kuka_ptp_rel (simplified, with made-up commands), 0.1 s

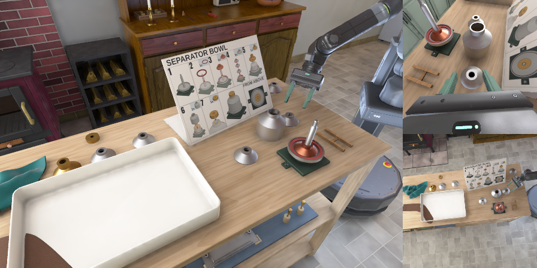R joints 46 40 73 45 35 116, 549 -451 77, 70 -15 -70, -21 -98 0, 60. Torso joints 374. Base. Camera 1406 -446 574, -69 -32 -64, -42 91 0

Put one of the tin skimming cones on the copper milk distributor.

PTP_REL {A1 -0.02, A2 0.13, A3 -0.03, A4 0.10, A5 -0.09, A6 -0.11}
